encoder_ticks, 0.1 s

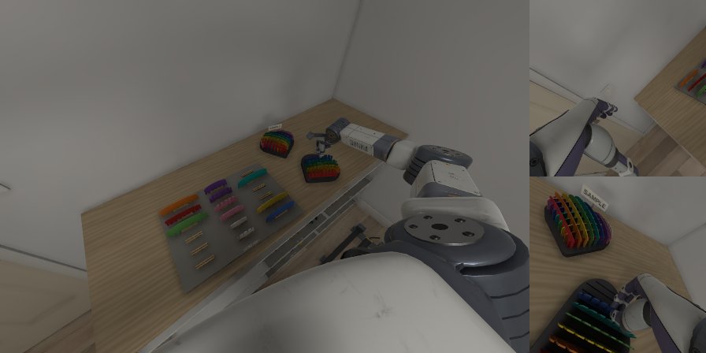R joints 45 64 -59 69 56 -50 34, 574 -568 77, -14 -1 -99, 91 -41 -12, 0, tips 15 40 123, 20 52 122, 4 53 123, -10 41 67, -21 38 63. L joints -51 79 97 111 93 -99 10, 357 513 489, 0 0 -100, -100 0 0, 96, tips 15 12 123, 21 -106 124, 4 -106 125, -13 -107 122, -28 -104 102. Torso joints 831. Base. Head -26 50. Camera 118 -34 688, 57 -28 -77, -44 -90 0
2562,2780,1382,2832,2690,1483,2433,0,15,40,123,20,52,122,4,53,123,-10,41,67,-21,38,63,1471,2945,3155,3309,3106,922,2160,96,15,12,123,21,-106,124,4,-106,125,-13,-107,122,-28,-104,102,831,0,0,2048,1748,2621

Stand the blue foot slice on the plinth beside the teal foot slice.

2565,2785,1367,2812,2749,1516,2404,0,16,55,118,20,44,118,4,49,121,-11,40,67,-21,38,63,1470,2943,3153,3310,3106,924,2159,96,15,12,123,21,-106,124,4,-106,125,-13,-107,122,-28,-104,102,832,0,0,2048,1749,2621
